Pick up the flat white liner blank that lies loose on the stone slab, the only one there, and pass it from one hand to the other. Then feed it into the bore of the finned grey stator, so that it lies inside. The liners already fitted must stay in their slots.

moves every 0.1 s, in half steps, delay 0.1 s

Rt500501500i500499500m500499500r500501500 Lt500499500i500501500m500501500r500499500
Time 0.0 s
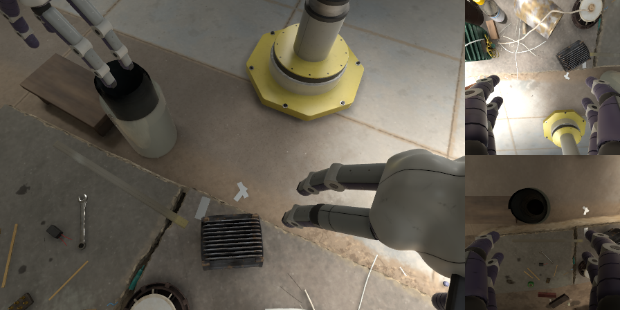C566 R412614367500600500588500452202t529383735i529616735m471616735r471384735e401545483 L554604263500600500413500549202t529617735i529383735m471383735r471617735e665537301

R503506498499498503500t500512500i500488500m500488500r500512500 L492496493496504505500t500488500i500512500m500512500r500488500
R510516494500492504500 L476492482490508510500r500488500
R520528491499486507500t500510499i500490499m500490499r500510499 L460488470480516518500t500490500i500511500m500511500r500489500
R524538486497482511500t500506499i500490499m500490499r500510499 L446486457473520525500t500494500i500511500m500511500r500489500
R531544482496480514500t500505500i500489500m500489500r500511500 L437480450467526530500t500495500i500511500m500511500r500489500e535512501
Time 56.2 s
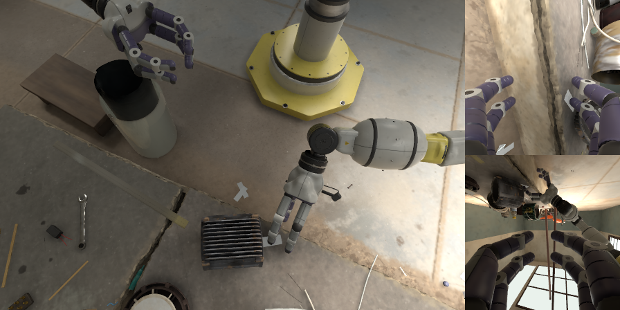C566 R465636379576517437564500577040t529467735i529533735m471533735r471467734e386575539 L550733286479567429459427445139t529582735i529417734m471417735r471584734e686656333

L485504538500458496500
L486502536500458496500r500493501
L483502535500456496500r500492501
L483504530500456496500r500492501
L480504530500458496500r500492501
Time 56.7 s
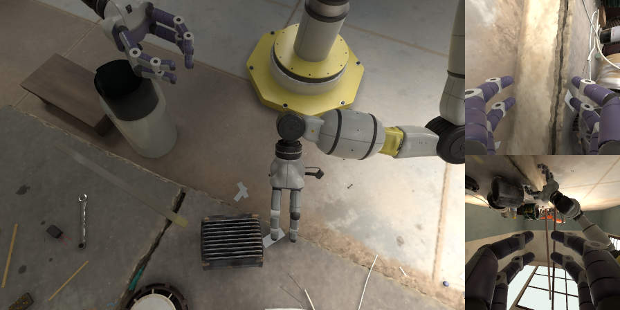C566 R465636379576517438563500577040t529467735i529533735m471533735r471467734e386575539 L548733295505567426482428433139t529582735i529417734m471417735r471585735e664670342

L484502528500460496500r500491500
L481502527502462495500r500490500
L482502524502464496500
L481502520501470497500e423534567
L490504515501478497500r500491501e444546592
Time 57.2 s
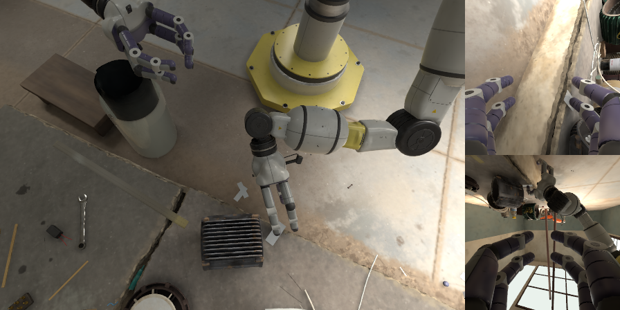C566 R465636379576517438563500577040t529467735i529533735m471533735r471467734e386575539 L544732301529567432504428431139t529582735i529417734m471417735r471583734e639677352

Le468536573
hold
Lr500490501
hold
L502504503502500499500r500490501
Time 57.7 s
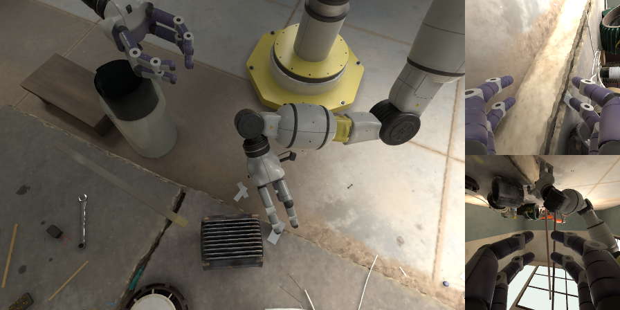C566 R465636379576517437564500577040t529467735i529533735m471533735r471467734e386575539 L544733302535567434509428432139t529583735i529417734m471417735r471584734e632683364

L503504505
L504506507
L505506509
L506506510
L506504510r500490501
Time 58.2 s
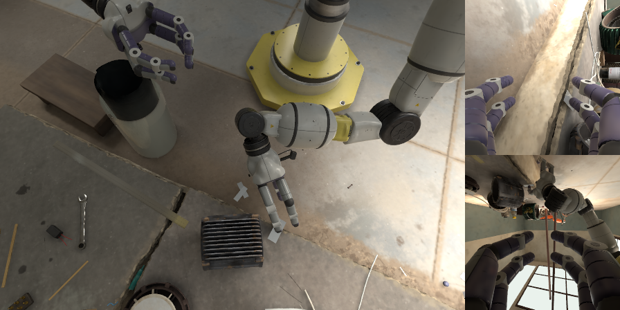C566 R465636379576517437564500577040t529467735i529533735m471533735r471467734e386575539 L544733303535566434509427432139t529583735i529417734m471417735r471583734e633684365

L505504509e500508512
L503500505e495508516
L501496502t500495500i500506500m500505500r500495501e495508519
L498490501t500488500i500512500m500511500r500498500e492508523
L498488501i500512500m500511500r500501500e493512525
